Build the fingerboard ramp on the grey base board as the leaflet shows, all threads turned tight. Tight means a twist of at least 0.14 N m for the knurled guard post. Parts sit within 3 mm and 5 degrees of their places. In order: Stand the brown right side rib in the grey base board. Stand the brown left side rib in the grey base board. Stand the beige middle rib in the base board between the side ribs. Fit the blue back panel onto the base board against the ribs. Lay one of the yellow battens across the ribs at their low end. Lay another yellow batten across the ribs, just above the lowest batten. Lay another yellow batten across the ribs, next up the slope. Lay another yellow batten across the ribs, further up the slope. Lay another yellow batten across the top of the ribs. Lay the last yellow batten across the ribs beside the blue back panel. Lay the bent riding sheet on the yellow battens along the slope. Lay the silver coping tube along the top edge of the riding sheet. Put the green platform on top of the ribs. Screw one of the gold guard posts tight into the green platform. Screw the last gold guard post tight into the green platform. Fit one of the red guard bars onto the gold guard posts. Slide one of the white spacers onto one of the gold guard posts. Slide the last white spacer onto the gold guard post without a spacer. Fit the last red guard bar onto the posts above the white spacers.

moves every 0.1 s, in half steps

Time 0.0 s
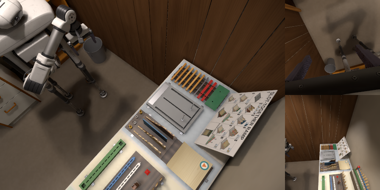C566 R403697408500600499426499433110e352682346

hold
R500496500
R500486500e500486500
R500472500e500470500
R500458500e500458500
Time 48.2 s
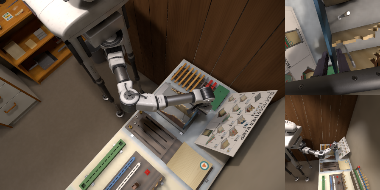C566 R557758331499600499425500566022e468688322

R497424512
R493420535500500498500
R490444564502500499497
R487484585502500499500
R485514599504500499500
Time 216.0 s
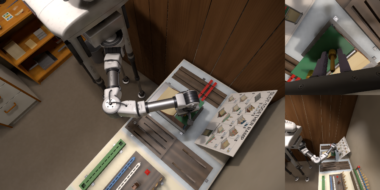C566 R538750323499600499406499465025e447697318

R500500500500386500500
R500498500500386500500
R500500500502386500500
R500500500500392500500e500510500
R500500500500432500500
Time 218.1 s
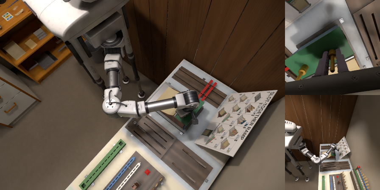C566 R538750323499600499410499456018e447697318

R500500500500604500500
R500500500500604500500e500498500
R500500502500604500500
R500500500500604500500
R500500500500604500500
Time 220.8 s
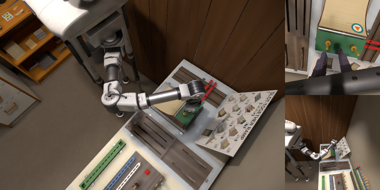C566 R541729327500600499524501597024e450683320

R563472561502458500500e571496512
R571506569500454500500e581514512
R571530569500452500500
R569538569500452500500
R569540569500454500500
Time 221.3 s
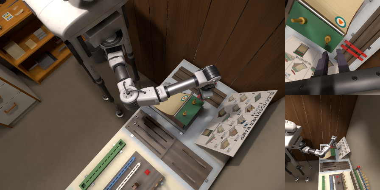C566 R560733345499600499481500598021e470685324

R569542569500454500500
R570542567500454500500
R569542569500452498500
R568544566500454498500
R564552564500456498500
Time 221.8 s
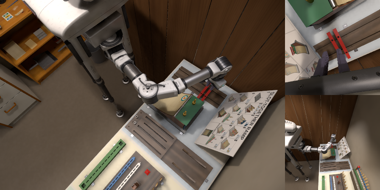C566 R578745363499600499442500581021e491691333

R556560555500462500500
R545564544500470500500
R532564531500480498500
R520564519500486498500
R512564511500492498500
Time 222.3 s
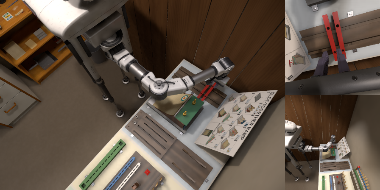C566 R587762373499600499425500566021e502700340

R506564508500496500500
R503548503500498500500
R502524500
hold
hold
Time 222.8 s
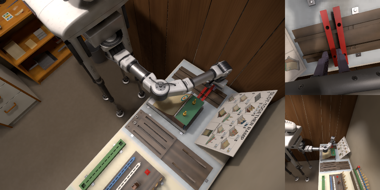C566 R588770373500600499424500565021e503705342

R498522500
R498546500498500500500
R499554498
R500542500
R498524500
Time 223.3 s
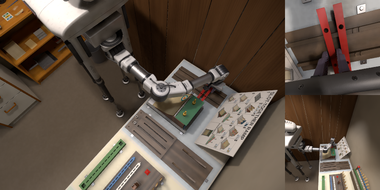C566 R587780373500600499424501565021e503709342

hold
R500500500
R500500500500500498490
hold
R500500500500500500500
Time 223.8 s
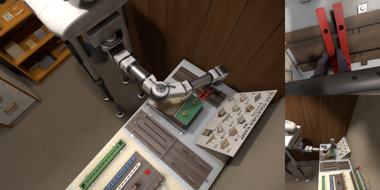C566 R587780373501600499424501565021e503710341

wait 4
R500500500500500500495
R500500500500500500504
hold
hold
R500462500
R500422500
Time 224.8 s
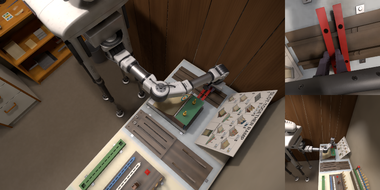C566 R588775373500600499424501565015e503708341

R500396498
R500390500e497454497
R495388497
R488390489
R474398473
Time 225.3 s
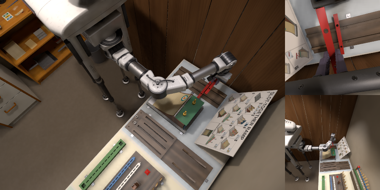C566 R586746372501600499424501565015e501695340

R457406458
R440428444
R430448433
R424466425
R419476422
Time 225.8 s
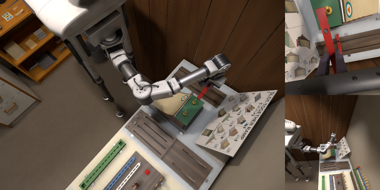C566 R569731355500600499424501566015e485686330

R419480422
R418482424
R423490427
R432500434
R453522455
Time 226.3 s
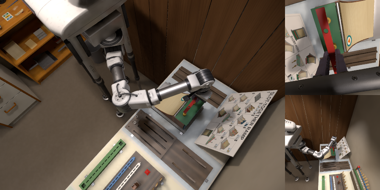C566 R549729336500600499425501566015e462685321

R477538478
R492530492
hold
R500500500
hold
R502502500
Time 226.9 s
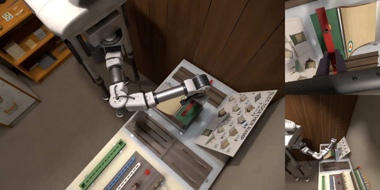C566 R547733334500600499424501566015e458688320

R502506500
R500512500502500500500
R500516500
R500518498
R500512500
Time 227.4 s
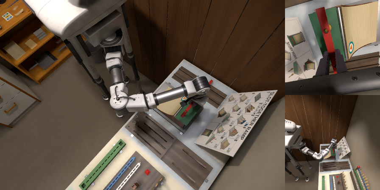C566 R547737334500600500424500565015e458690320

hold
hold
hold
R500520500
R500540500
R500546500
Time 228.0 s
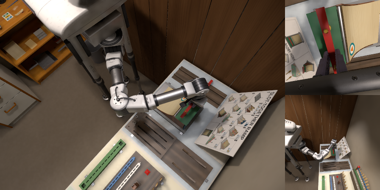C566 R547741334499600500424500565015e458692319

R502536500e500524500
R500520500e498516500
Re498506500
hold
hold
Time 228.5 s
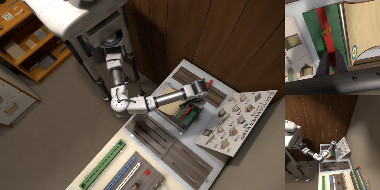C566 R547746334500600500424500566015e458695319

R500500500500500500510
R500500500500500500508
hold
hold
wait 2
R498494500
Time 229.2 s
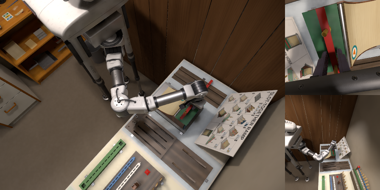C566 R547746334500600500424500565023e458695319

R485468500500496500500
R467446500500492500500
R437464497500484500500
R411502494500478500500
R396526495500476500500
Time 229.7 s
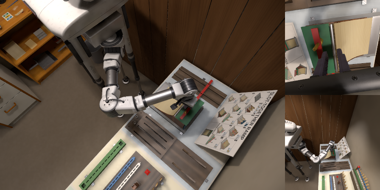C566 R532741333500600500417500555023e446692318

R396534497500474502500
R398536497500474502500
R398538495500474502500
R396538495502476500500
R396536495502476500500e396536530
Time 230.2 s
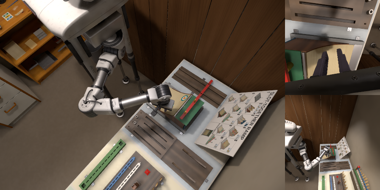C566 R504750332500600500406500534023e417699321

R396536495500474502500
R398536495500474502500
R398536495500476500500
R398538497500476500500
R400540496500476502500
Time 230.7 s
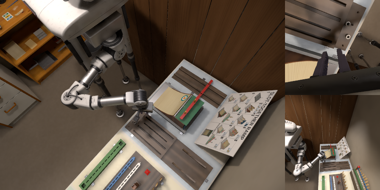C566 R477760331500600500401500511023e389707334

R410544496500478502500
R439552497500484500500
R468556498500492500500
R488538499
hold
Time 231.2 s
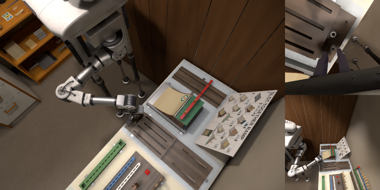C566 R466772330500600500400500502023e376712346

hold
hold
hold
R500522500502498500500e502514500
R498542500e503526503
R498550501e503528505
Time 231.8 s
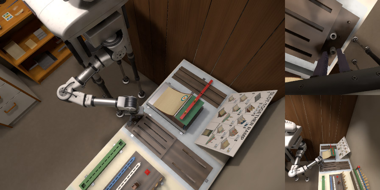C566 R465777330499600501400499501023e376715346

R498542500
R500524500
R500508500
hold
R500500500500500500487
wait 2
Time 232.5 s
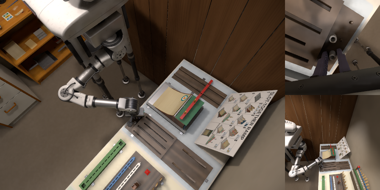C566 R465782330499600501400499501023e376718347

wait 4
R500500500500500500495
hold
hold
R514466501
R530434503
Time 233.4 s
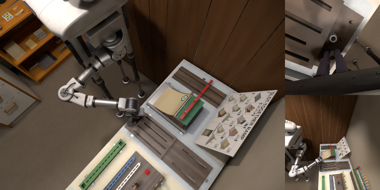C566 R466779330499600501400499501014e377716346

R560428507
R580440510e572482436
R592448511e590484430
R597450510e593482435
R597450510e601476441
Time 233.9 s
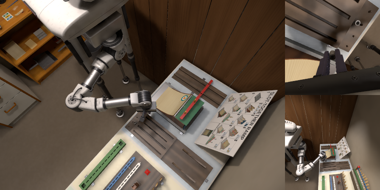C566 R486763332499600500400499501014e396710330

R594450511e603472450
R594450511e603472458
R594450511e601472466
R594450511e602470472
R594452511
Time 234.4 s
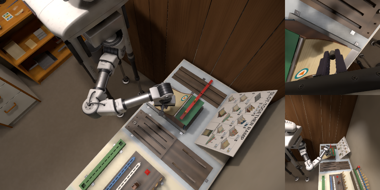C566 R512750335499600500400499501014e423702319

R595450509
R595450509
R594450511e594440503
R594452511e592434511
R594450511
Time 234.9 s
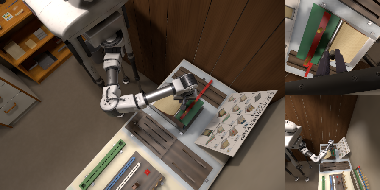C566 R537736338499600500400499501014e449689319

R590456510
R568482507
R544510505
R520516501
R506508500500500500500
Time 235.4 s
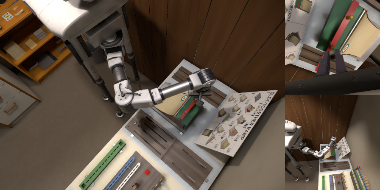C566 R553733340499600500400499501014e465687322

hold
hold
R498506500
R498512500
R498516500
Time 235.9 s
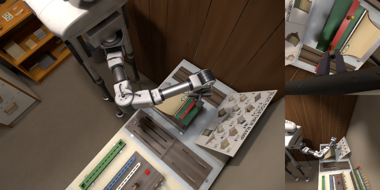C566 R552734340499600500400499501014e464687322

R500516500
R500510500
R500504500
hold
hold
R500516500
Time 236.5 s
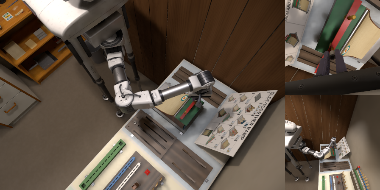C566 R552736340499600500400499501014e464688321

R500532500
R500536500
R500528500
R500516500
hold
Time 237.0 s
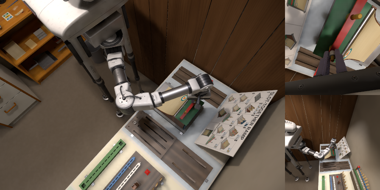C566 R552743340499600500400499501014e464692321

hold
R500502500500500500510
R500502500500500500508
hold
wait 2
R500500500
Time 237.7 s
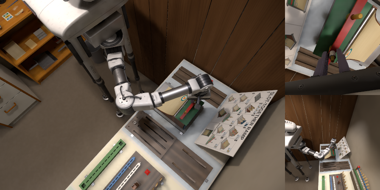C566 R552743340499600500400499501022e464692321

R500480500
R500446500
R481436495500496500500
R445458488500486500500
R416492481500478500500
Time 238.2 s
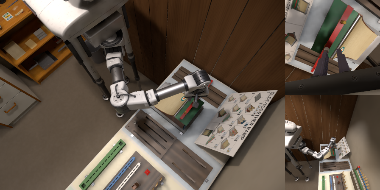C566 R545733338500600499400500495022e459687320

R404522478500474500500
R402540480500472500500
R400546479500472502500
R400546479500472502500
R400544479500472500500
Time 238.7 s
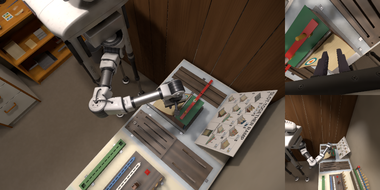C566 R519744333500600499405499469022e432694318

R400544479502472500500
R400546479501472502500
R402546480500474502500
R402544480500474500500
R400544479500472500500e402536547
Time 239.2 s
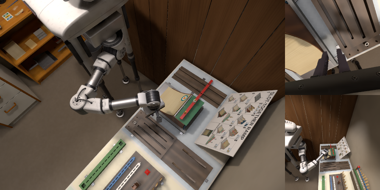C566 R492756327500600500416500446022e404702325

R401544477500472502500
R401544477500472502500
R400544479500472500500
R408546481500474500500
R424550483500480500500
